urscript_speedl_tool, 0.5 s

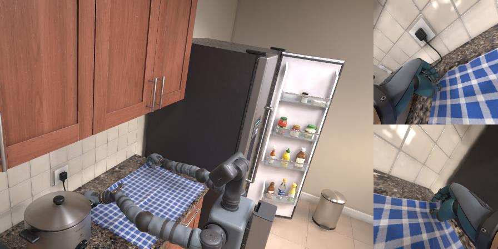R -128 949 1678, -42 80 43, -43 -60 68, 19, tips 15 32 125, 22 65 127, 3 66 126, -13 69 123, -29 69 111. L -384 950 1165, -39 91 10, 89 40 -22, 18, tips 15 -32 124, 22 -65 126, 4 -64 125, -14 -66 122, -29 -69 111. Camera 1886, 5 35 94, 99 -14 0

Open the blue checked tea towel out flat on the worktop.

speedl(in_tool([0.003, 0.004, 0.002, 0.00, 0.00, 0.00]), a=5) # right
rq_move(138) # right
set_thumb([0.000, -0.008, -0.001]) # right
set_index([-0.001, 0.005, -0.002]) # right
set_middle([0.002, 0.000, -0.002]) # right
set_ring([0.001, -0.006, -0.003]) # right
set_little([-0.001, 0.002, -0.001]) # right
speedl(in_tool([0.010, -0.029, 0.017, 0.20, 0.01, -0.01]), a=5) # left
rq_move(143) # left
set_thumb([0.000, 0.001, 0.000]) # left
set_index([-0.004, -0.007, -0.004]) # left
set_middle([0.000, -0.008, -0.001]) # left
set_ring([0.001, -0.008, -0.001]) # left
set_little([0.001, -0.007, -0.002]) # left
